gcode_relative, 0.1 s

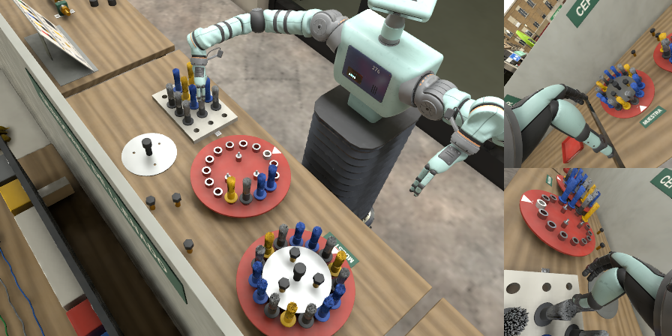R 466 -424 162, 1 0 -100, 66 75 1, 35, tips 12 15 105, 20 63 105, 5 63 105. L 360 420 460, 0 0 -100, -100 0 0, 81, tips 13 10 103, 18 -89 104, 3 -90 105. Base. Camera 1099 582 1291, -40 -44 -80, -78 63 4

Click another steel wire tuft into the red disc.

T1 G91 G1 X-3.4 Y-8.6 Z-0.9 A-0.1 B-0.1 C0.2 S34.9
